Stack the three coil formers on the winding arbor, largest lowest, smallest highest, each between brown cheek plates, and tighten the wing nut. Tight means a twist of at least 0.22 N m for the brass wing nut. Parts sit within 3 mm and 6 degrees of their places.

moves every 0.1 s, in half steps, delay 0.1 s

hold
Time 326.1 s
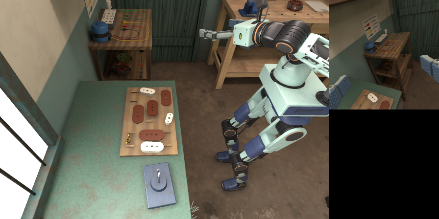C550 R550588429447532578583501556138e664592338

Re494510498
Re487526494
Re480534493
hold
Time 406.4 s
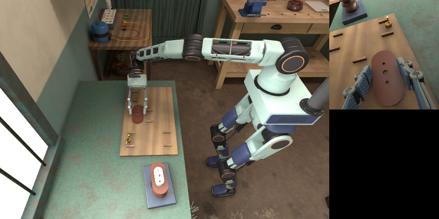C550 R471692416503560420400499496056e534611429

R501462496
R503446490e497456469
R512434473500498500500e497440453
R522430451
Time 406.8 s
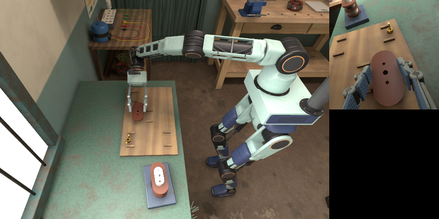C550 R472687415503560420400499496056e533604425

R532442433500494497500
R541462420500492497500
R543476414
R545480408498494499500
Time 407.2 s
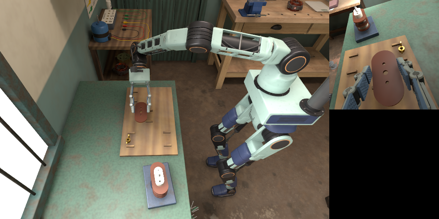C550 R478673401505560420400500493056e535588410

R545484408501492498500
R544484409501492498500
R544484409498494499500e528466432
R546484411498494499500
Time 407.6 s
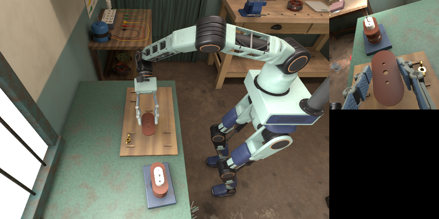C550 R488669381508560420401500490056e540577394

R546484411501494498500
R544484409501494498500
R543484414500494500500
R541486417498494499500
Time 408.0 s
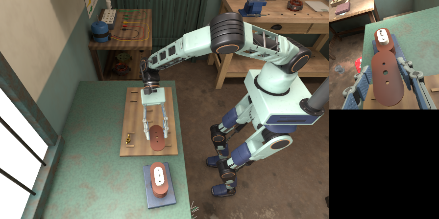C550 R498666361512560421401500486056e548569381

R533488432e532482462
R526490446500496500500
R519492461
R511494478
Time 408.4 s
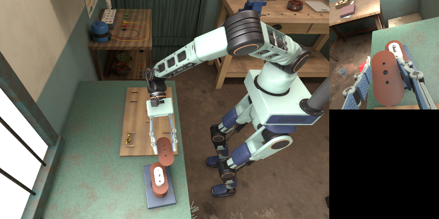C550 R505663345514560421402501482056e555564372

R505498491
hold
R500500500
hold
